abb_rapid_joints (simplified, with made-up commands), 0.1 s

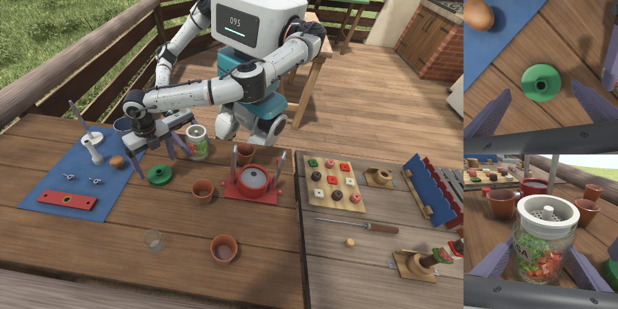R joints 35 30 -64 92 -78 41 -68, 407 79 47, 0 91 -42, 100 0 0, 88. L joints 85 6 -100 48 93 -79 132, 588 70 71, 0 0 -100, -100 0 0, 112. Torso joints 375. Base. Camera 764 568 670, -51 -44 -74, -70 71 6
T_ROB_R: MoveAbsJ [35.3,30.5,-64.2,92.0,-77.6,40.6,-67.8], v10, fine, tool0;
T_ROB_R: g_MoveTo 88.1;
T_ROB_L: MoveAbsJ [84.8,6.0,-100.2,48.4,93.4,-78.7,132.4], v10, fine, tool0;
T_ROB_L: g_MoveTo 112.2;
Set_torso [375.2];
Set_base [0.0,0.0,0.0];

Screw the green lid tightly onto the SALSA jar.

T_ROB_R: MoveAbsJ [35.2,30.5,-64.2,91.9,-77.5,40.6,-68.0], v10, fine, tool0;
T_ROB_R: g_MoveTo 74.4;
T_ROB_L: MoveAbsJ [84.7,6.1,-100.2,48.7,93.2,-78.5,132.8], v20, fine, tool0;
